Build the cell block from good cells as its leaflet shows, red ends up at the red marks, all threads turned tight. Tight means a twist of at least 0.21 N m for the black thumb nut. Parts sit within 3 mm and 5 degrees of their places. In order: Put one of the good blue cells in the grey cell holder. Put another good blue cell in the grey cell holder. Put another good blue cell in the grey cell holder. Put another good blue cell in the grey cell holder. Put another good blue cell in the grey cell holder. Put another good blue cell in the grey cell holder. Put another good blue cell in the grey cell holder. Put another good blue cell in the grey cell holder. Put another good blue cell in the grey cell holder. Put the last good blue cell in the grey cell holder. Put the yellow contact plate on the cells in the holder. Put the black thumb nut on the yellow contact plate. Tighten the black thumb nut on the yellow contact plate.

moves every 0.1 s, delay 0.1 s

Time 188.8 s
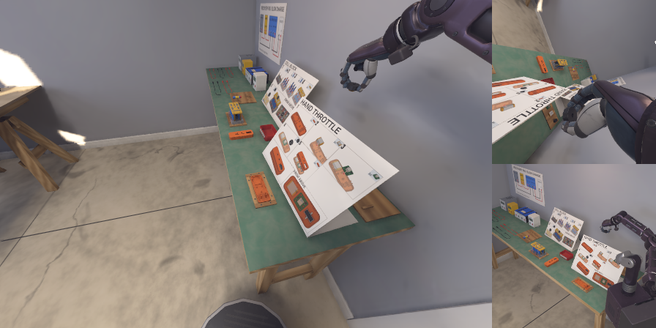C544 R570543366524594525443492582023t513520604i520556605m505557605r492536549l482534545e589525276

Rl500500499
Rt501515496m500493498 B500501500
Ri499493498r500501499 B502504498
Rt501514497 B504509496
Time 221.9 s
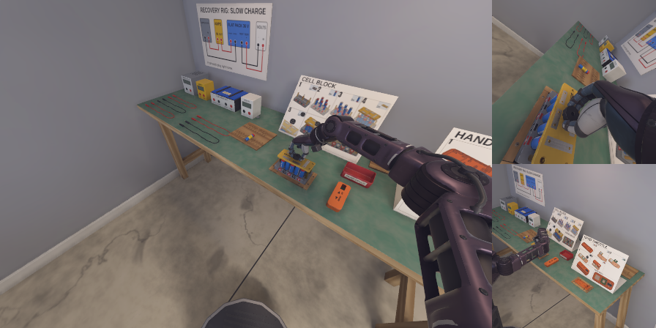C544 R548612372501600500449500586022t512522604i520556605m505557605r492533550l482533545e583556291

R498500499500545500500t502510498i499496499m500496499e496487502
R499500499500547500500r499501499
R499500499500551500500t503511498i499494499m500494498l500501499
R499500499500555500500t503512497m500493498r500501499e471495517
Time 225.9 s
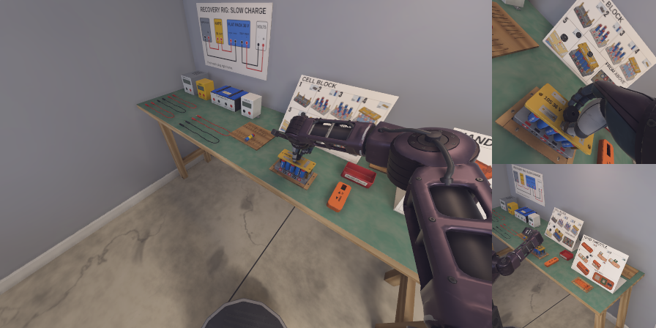C544 R549612372501600500547500588032t512517604i521561605m505562605r492534550l482534545e575548295

R499499499500449500500t500498500r499501504l500499504
R499499500500453501500r500500503
R499499500500455501500i499500500r500501503
R499499500501456501500r500500502l500500501
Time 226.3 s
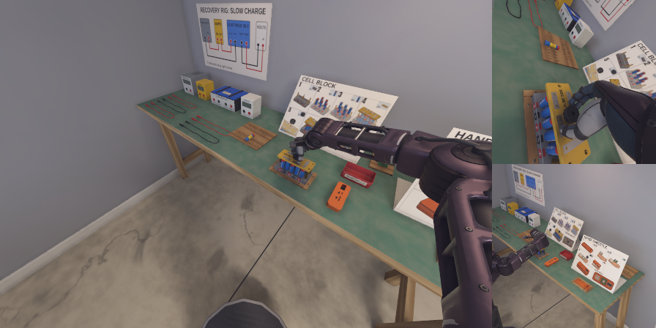C544 R548612372501600499480501598037t513514604i520564605m505564605r492534554l482533548e583553291

R499499500501458501500l500500501
R500499500500456500500
R499499500500453499500t500501500i500499500m500499500
R498500499501461500500t500505500i500495500m500495500l501500501
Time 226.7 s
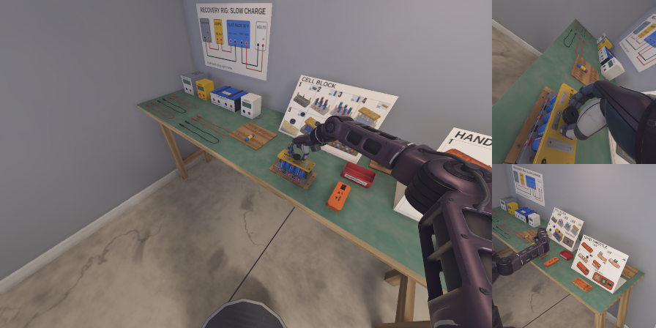C544 R549612372501600499428501569037t513514604i520564605m505564605r492534555l482533549e577563295

R497500499501477501500
R499500499500490500500t500505500i500495500m500495500
R500500498500496499500t500499500i500498500m501498500
R499499499500499499500t501511498i500495499m500495498r500500499l500500499
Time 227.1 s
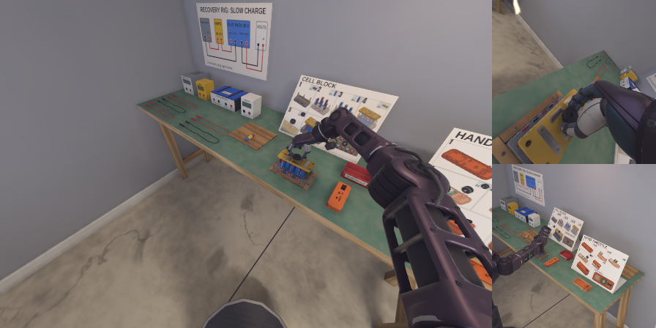C544 R548612372500600500410500545027t513519605i520559605m505559605r492534555l482533550e570564298

Rt502528490i499487496m500486494r500500498l500500498
Rt505540480i498480492m499480490
R499499499500504500500t504537482i498482494m499481492r500500498l501500498
R499499500500518499500t503535484r500500498l501500498
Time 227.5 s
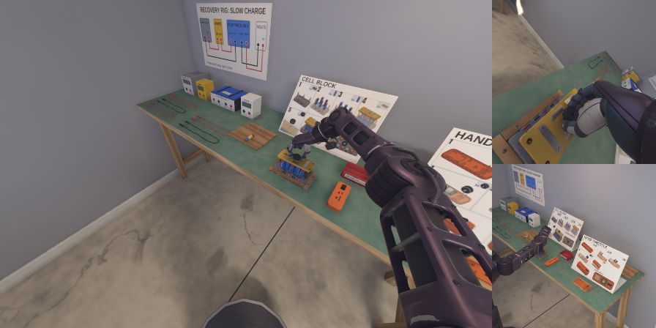C544 R548612372500600500410500545021t514522604i520556604m505557604r492534553l482533548e571564298

R499499499500532499500t503531486i497485495m500484493r500500498
R499499499501540500500t502524491i497489497m500489496r500500498l500500498
R499499499501543501500t501516495i498493498m500492497r500500498l500500498
R499499499501544501500t501511497i499495499m500494498r500500498
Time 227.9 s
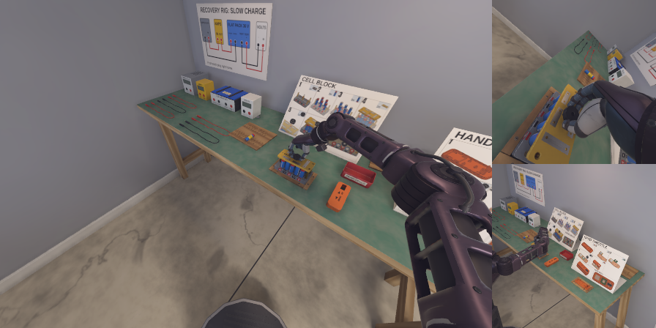C544 R548612372501600500438501578022t513522604i520556605m505557605r492534551l483533546e583560291

R499499499500545501500t501508498i499497499m501496499r500500498l500500498e502473498
R499499499500545501500t501506499r500501498l500501499e496483502
R499499499500547500500l500501499
R499500499500552500500t501511498i499494499m500493498
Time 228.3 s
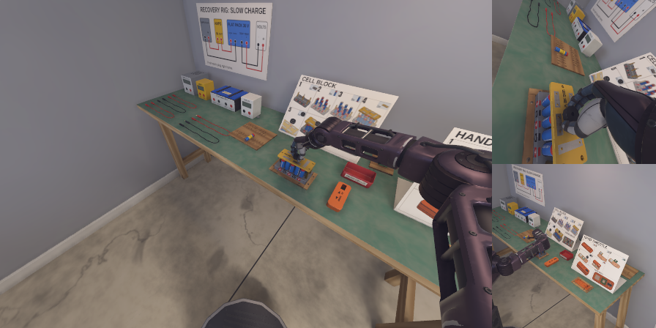C544 R549612372500600500494500600024t512521604i520557605m505558605r492534549l482533544e582553292

R499500499500556500500t502517495i499492498m499490497r499501499l500501499e469494518
R498500499500557500500t502518494i499491497m499489496e459492521
R498500499500548499500t501510498i499495499m500494498e458492519
R499499499500531499500t500501500i499500500m501500500r501499501l500499501e470494512
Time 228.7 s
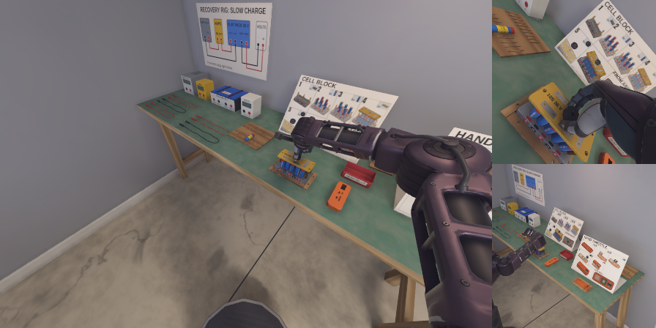C544 R548612372500600500563500577022t512522604i520556605m505557605r491535548l482534543e568550299

R499499498499505500500t500497500i500503500m501502500
R499499498499475500500t501496500i500504500m500504500e518494492
R499500498500454500500t501494500i500506500m500506500r500500501l500500501
R500499498500446500500r499500503l500500502e537498481
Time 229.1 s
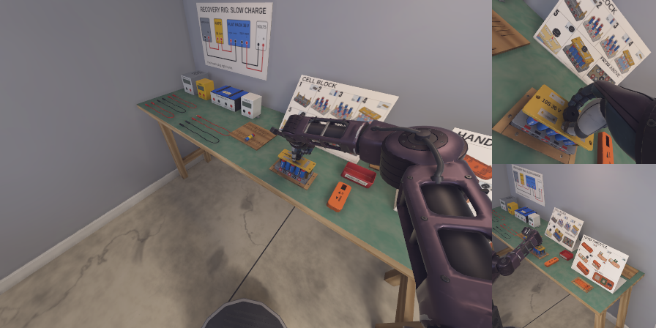C544 R549612372501600500559500581029t513518604i520560605m505561605r492534549l482533544e573548297

R499499499500445500500t500497500m500502500r500499503
R499498500500449500500r500498503
R498499500500453501500r500499502l500500501
R499499500500455501500r500500502l500500501
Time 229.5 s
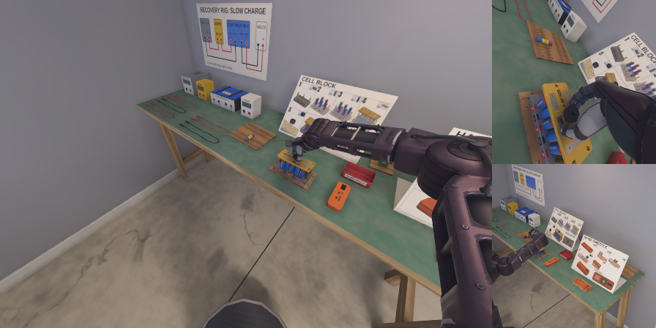C544 R548612372501600499490501600037t513515604i520564605m505564605r492533552l482533546e582551291

R499499501501456501500l500500501
R500499501501456501500r500501502l501499503
R500499500500454500500l501499503
R499500499500455500500t500505500i500496500m500495500
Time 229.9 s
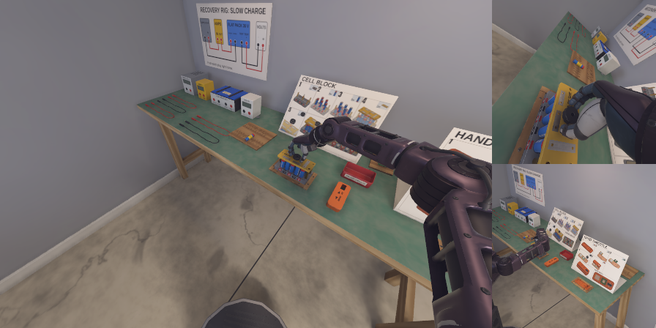C544 R548612372500600499435501576037t513514604i520564605m505564605r492533554l482533548e580561293

R498500499501466500500
R498500498501482500500i500496500m500495500
R499499498500496499500t500504500i500496500m500495500
R500499499500506499500i500499500m500498499
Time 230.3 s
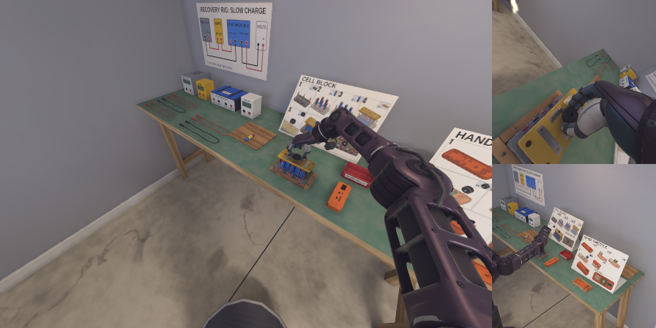C544 R548612372500600500411500546029t513518604i520560605m505559605r492534555l482532550e572564297

R500499500500523499500t501517495i499493498m499492497r500500499l500501499
R499499500500538499500t503528490i499488496m499488494r500500497l500500498
R498499498501545501500
R497499499501546501500t504527489i498487496m500487495l501500498
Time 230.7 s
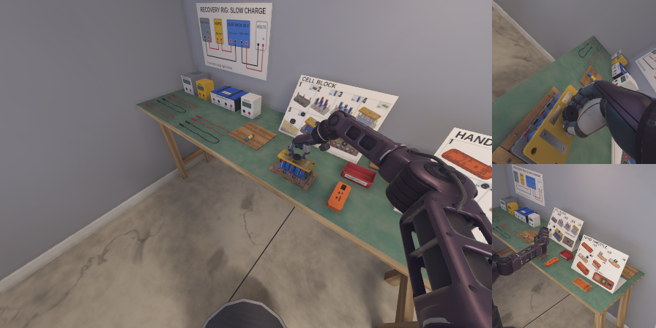C544 R549612372502600499432502574022t512522604i520557605m505556604r492534553l482533548e582561292

R497498499500545501500t504528488i498486496m500487495r500500498l501501498e505471496
R497499499500545501500t505530487i498484495m500484494r500500498e498479500
R498499499500546500500t504526490i498485496m500486495r500500498l500500498
R498499499500550500500t504522492i498488497m499488496r500500498l500500498
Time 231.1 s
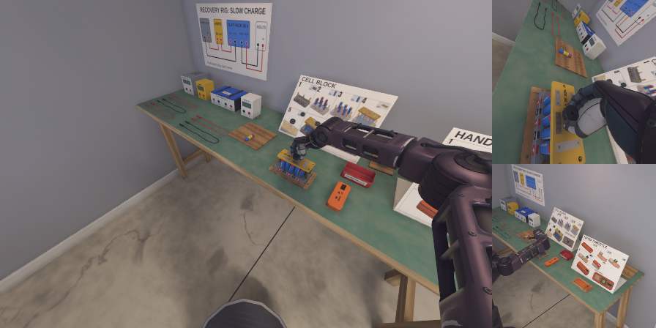C544 R549612372500600500488500599022t511523604i520557605m506557605r492534551l483533546e582552291

R498499499500554500500t504518495i498490498m499490497r500500498
R498499500500556499500t504515496i499492498m499491497r499501498l500500498e464495519
R498500500500554499500t503510498i499494499m500494499l500500499e455491521
R498499499500538499500t501504499i500498499m500498499r500500501l500500501
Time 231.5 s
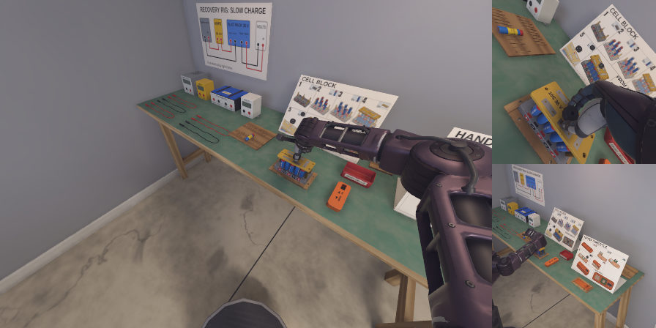C544 R548612372500600500557500582023t512522604i520557605m505557605r492534548l482533544e570550298

R498499499t499500500i500501500m500502500l500500501e481495507
R499500499499487500500t500498500i500503500m500503500e507495497
R499499499499461500500t500496500i500505500m500505500
R500499499500448500500t502493500i500507500m500507500r500500502l500500501e537497482
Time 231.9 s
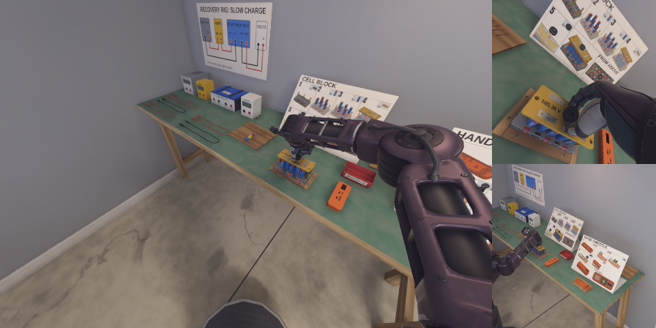C544 R549612372500600500570500572026t511520604i520559605m505559605r492534550l482533545e567548299

R500498499500445500500t501495500i500503500m500504500r500500503
R499499499500448500500t501497500i500501500r500500503l500500503
R499499500501452500500r500500503l500500503
R499499500501454500500t501500500r500500503
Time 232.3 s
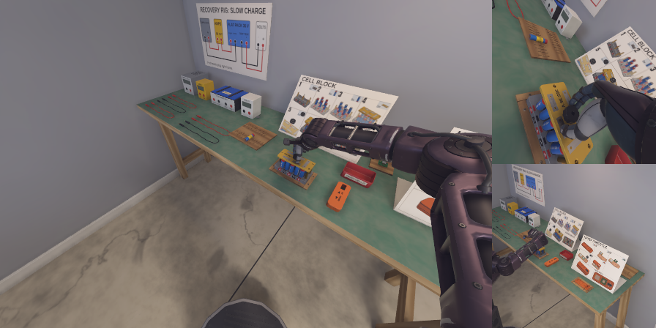C544 R548612372501600499497501600037t512514604i520564605m505565605r492534553l482533547e582550292

R500499500500456500500
R500499500500457500500l500500501
R500499500500455500500l500499502
R499500500500452500500t500501500i500499500m500499500
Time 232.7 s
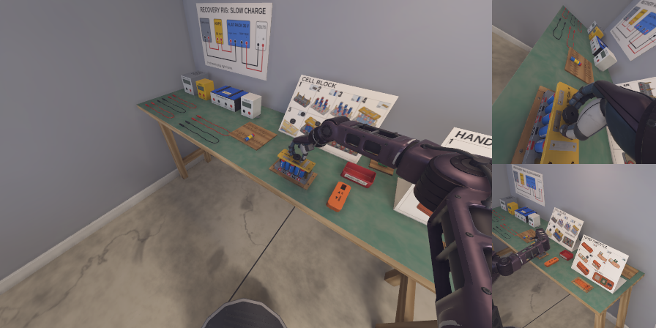C544 R548612372501600499447501585037t513514604i520564605m505565605r492534555l482533548e583557291

R498500499500461501500t500505500i500495500m500495500
R497500498500476501500
R499499498501489500500t500504500i500495500m500495500
Rt500504500i500496500m500495500
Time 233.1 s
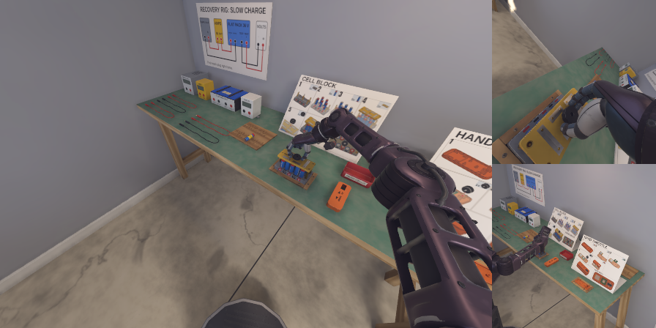C544 R548612372500600500411500545029t513518604i520560605m505560605r492534555l482532550e571564298

Rt500505499m500497499
Rt502520494i499491497m500490496r500500498l501501498
Rt504534485i498483494m500483492
Rt504536482i498482493m499482491r500500497
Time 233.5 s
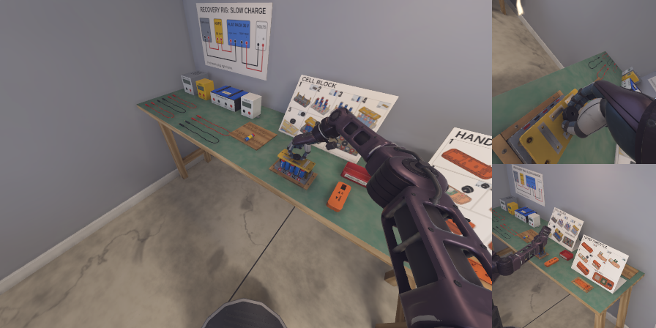C544 R548612372500600500410500544022t513522604i520556605m505557605r492534554l482533549e570564298

Rt503534484m499482492l500500498
R499499500500510499500t503532486i497483494m499483493r500500498
R498499500500525499500t502527489i497486496m501486495r500500498l500500498
R499499499500537500500t501521493i498490497m500490497r500500498l501500498
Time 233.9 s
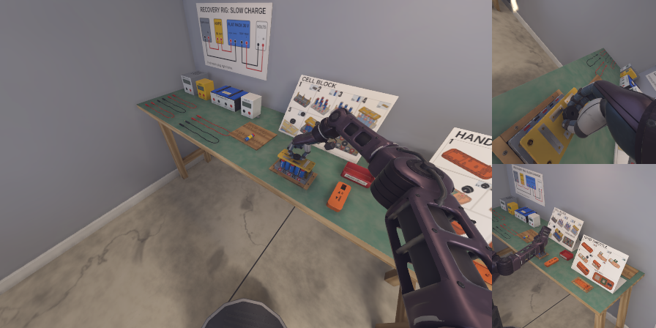C544 R549612372501600500414501552021t513522604i520556605m504556604r492534552l482533547e572564297

R499499499500541501500t501516495i499492498m500492498r500500498
R499499499500542501500t501511497i499494499m500494498r499500498l500500498
R498499499500543500500t501507499i499497500m501496499r499501498e507472494
R498499499500544500500t501506499
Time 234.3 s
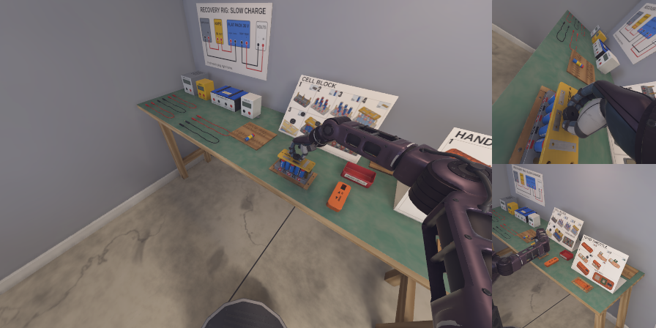C544 R548612372501600499462501593023t512521604i520557605m505558605r492534549l482533544e584556291

R499500499500544501500l500501499e494487503
R499500499500547501500t502507498r500501499
R499500499500552500500t502509498i499495499m499494498
R499500499500556499500t502511497i499494498m499493497r500501499l500501499e466493519
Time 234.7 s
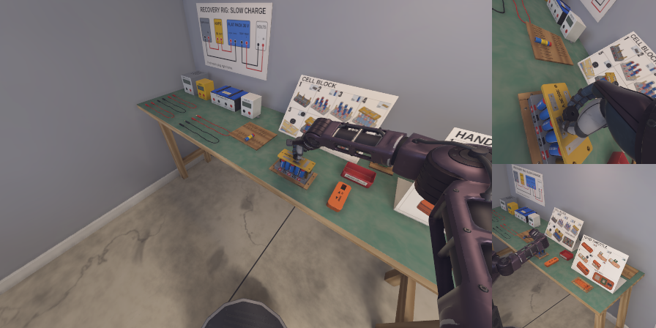C544 R548612372500600500525501597024t513521604i520557606m505558605r492535548l482534543e579552294

R498500499500558499500t502513497i499493498m500492497e456492521
R498500498500546499500t501506499i499497499m500496499e458491518
R499499498500528500500t500499500i500501501m500501501l500499501
R499499498499498500500t500497500i500503500m500503500r500499501
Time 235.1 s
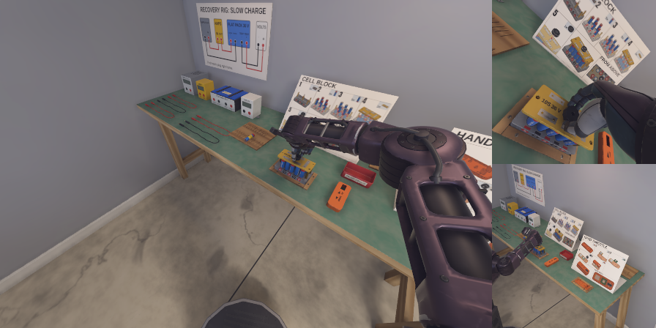C544 R549612372500600501576499565024t512521604i520558606m505559605r492535547l482535543e565549300

R499500498499469500500t500496500i500505500m500505500e522495491
R500500499499451500500t500494500i500507500m500506500r500499502l500500501
R500499499500444500500t500496500i500505500m500504500r500499503l500500503
R499498499500446500500i500502500m500501500r500499503e531504483
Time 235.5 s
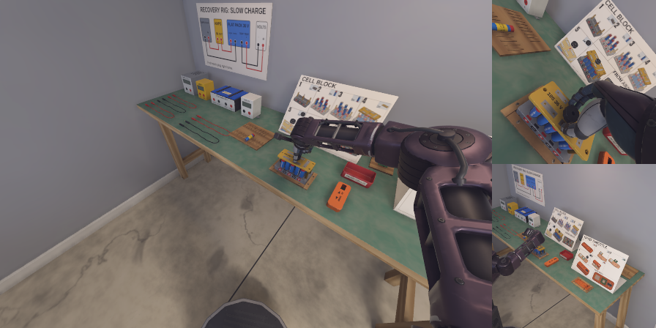C544 R548612372500600499531501595036t512515604i520564606m505565605r492534549l481534545e576548295

R499499499501451500500r500500505
R499498500501455501500r500500504l501499503
R499498500500456501500
R499498501500457501500r500500502l501499502
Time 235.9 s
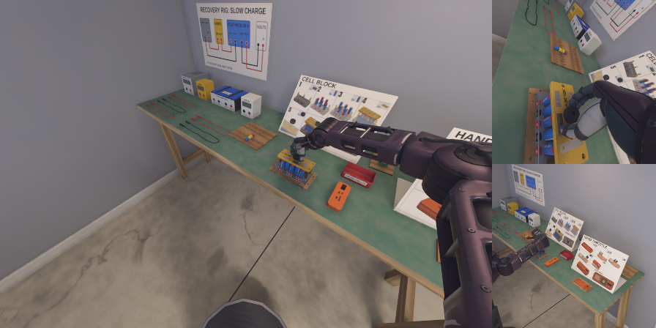C544 R548612372501600499466501594037t512515604i520564606m505564605r492534554l482533548e583553291

R499499501500457500500l500500501
R499500500500455500500l500500501
R499500499500455500500t500505501i500494500m500495500
R498500498501467501500
